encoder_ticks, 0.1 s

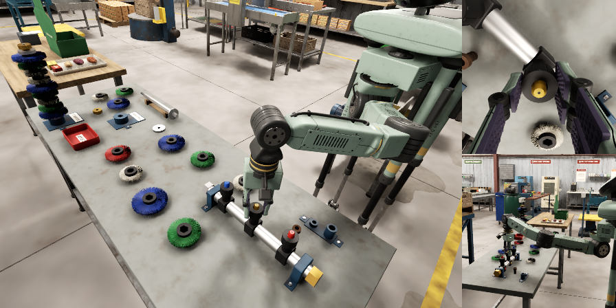R joints -47 102 83 69 -98 -100 100, 829 126 115, 0 0 -100, 84 -55 0, 36. Torso joints 535. Base. Camera 1126 440 617, -44 -66 -61, -85 52 5
1510,3203,2992,2835,928,905,3183,36,535,0,0,2048

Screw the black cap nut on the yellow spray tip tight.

1511,3198,2983,2835,936,899,3506,28,536,0,0,2048
